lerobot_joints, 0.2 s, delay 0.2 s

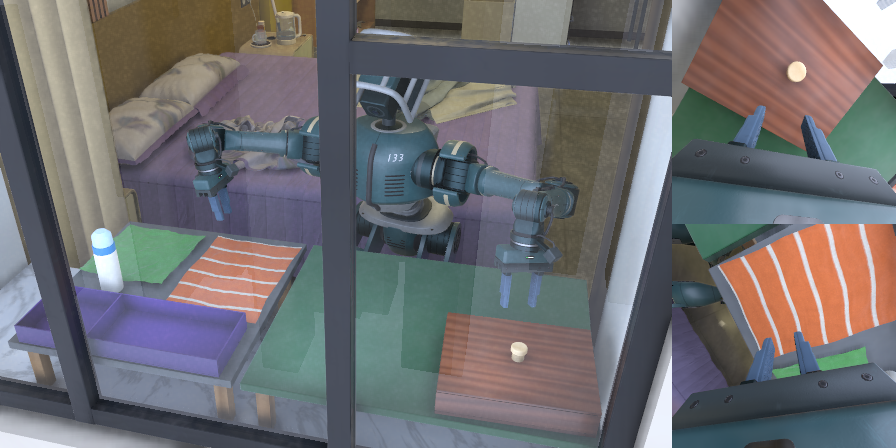R joints 102 59 -77 94 -71 108 -52, 444 -292 149, -4 18 -98, 100 7 -3, 29. L joints 112 68 -90 74 88 -99 -138, 502 505 160, 23 5 -97, 58 -81 10, 52. Torso joints 199. Base. Camera 1729 712 1053, -76 -40 -51, -45 89 -1
{"right_j1.pos": 102.1, "right_j2.pos": 58.9, "right_j3.pos": -77.1, "right_j4.pos": 94.5, "right_j5.pos": -71.4, "right_j6.pos": 107.6, "right_j7.pos": -52.1, "right_grip.pos": 26, "left_j1.pos": 112.3, "left_j2.pos": 67.7, "left_j3.pos": -89.6, "left_j4.pos": 74.0, "left_j5.pos": 88.0, "left_j6.pos": -99.4, "left_j7.pos": -137.9, "left_grip.pos": 47, "t1.pos": 199.3, "forward.pos": 0.0, "left.pos": 0.0, "turn_left.pos": 0.0}

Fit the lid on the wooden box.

{"right_j1.pos": 102.1, "right_j2.pos": 58.8, "right_j3.pos": -77.1, "right_j4.pos": 94.5, "right_j5.pos": -71.5, "right_j6.pos": 107.6, "right_j7.pos": -52.1, "right_grip.pos": 26, "left_j1.pos": 117.1, "left_j2.pos": 71.7, "left_j3.pos": -91.2, "left_j4.pos": 82.2, "left_j5.pos": 90.2, "left_j6.pos": -103.0, "left_j7.pos": -133.7, "left_grip.pos": 47, "t1.pos": 199.3, "forward.pos": 0.0, "left.pos": 0.0, "turn_left.pos": 0.0}
